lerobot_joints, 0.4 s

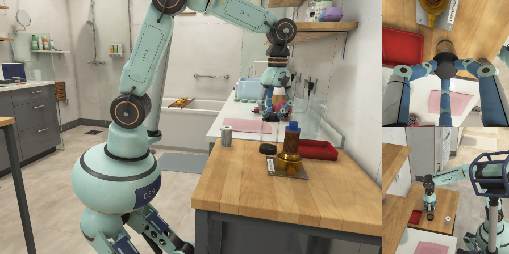R joints -26 6 96 -5 68 -150, 400 187 137, -1 0 -100, -100 4 1, 32, tips 0 -24 146, 22 13 146, -19 11 146. Torso joints 150. Base. Camera 564 -656 319, -47 84 -28, 87 49 2
{"j1.pos": -26.0, "j2.pos": 6.1, "j3.pos": 95.9, "j4.pos": -5.1, "j5.pos": 68.0, "j6.pos": -150.4, "grip.pos": 22, "thumb_x.pos": 0.0, "thumb_y.pos": -23.9, "thumb_z.pos": 145.8, "index_x.pos": 22.3, "index_y.pos": 12.5, "index_z.pos": 146.0, "middle_x.pos": -19.3, "middle_y.pos": 11.2, "middle_z.pos": 146.0, "t1.pos": 150.3, "forward.pos": 0.0, "left.pos": 0.0, "turn_left.pos": 0.0}

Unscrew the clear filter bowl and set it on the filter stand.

{"j1.pos": -26.0, "j2.pos": 6.3, "j3.pos": 95.9, "j4.pos": -5.1, "j5.pos": 68.1, "j6.pos": -150.3, "grip.pos": 13, "thumb_x.pos": 0.0, "thumb_y.pos": -21.3, "thumb_z.pos": 144.8, "index_x.pos": 18.7, "index_y.pos": 10.3, "index_z.pos": 144.5, "middle_x.pos": -16.0, "middle_y.pos": 9.2, "middle_z.pos": 144.5, "t1.pos": 150.2, "forward.pos": 0.0, "left.pos": -0.1, "turn_left.pos": 0.0}
